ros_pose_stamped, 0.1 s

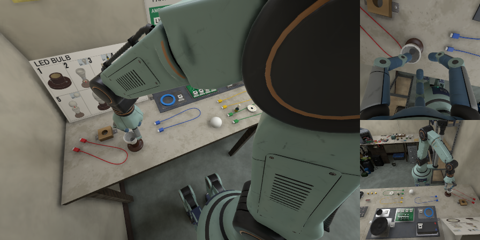R 370 246 124, 13 6 -99, -30 -95 -10, 41, tips 0 -28 146, 25 14 146, -25 14 147. Base. Head -23 56. Camera 49 182 587, 52 -22 -83, -39 -92 0
pose: {position: {x: 0.3698, y: 0.2456, z: 0.1237}, orientation: {x: -0.986, y: 0.152, z: -0.058, w: 0.040}}
gripper: {position: 0.0410}
thumb: {thumb_x: 0.0000, thumb_y: -0.0282, thumb_z: 0.1462}
index: {index_x: 0.0248, index_y: 0.0143, index_z: 0.1465}
middle: {middle_x: -0.0250, middle_y: 0.0140, middle_z: 0.1469}
base: {forward: 0.0000, left: 0.0000, turn_left: 0.000}
head: {pan: -0.401, tilt: 0.971}

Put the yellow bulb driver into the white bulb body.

pose: {position: {x: 0.3677, y: 0.1934, z: 0.1323}, orientation: {x: -0.963, y: 0.203, z: -0.141, w: 0.105}}
gripper: {position: 0.0354}
thumb: {thumb_x: 0.0000, thumb_y: -0.0249, thumb_z: 0.1462}
index: {index_x: 0.0208, index_y: 0.0124, index_z: 0.1455}
middle: {middle_x: -0.0209, middle_y: 0.0121, middle_z: 0.1454}
head: {pan: -0.400, tilt: 0.971}
